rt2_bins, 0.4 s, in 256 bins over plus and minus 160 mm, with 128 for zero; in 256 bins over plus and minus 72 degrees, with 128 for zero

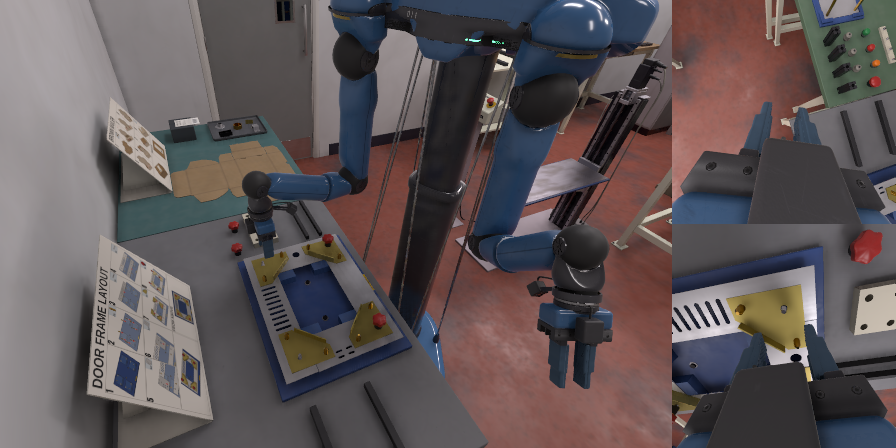R 350 -322 111, 0 1 -100, -50 -86 -1, 50. L 395 446 285, 48 33 -81, 57 -82 0, 30. Base. Camera 874 281 861, -64 -43 -64, -58 81 3

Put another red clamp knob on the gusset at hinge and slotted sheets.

0 129 45 123 128 128 128 120 128 128 128 128 128 128 172 128 128 128
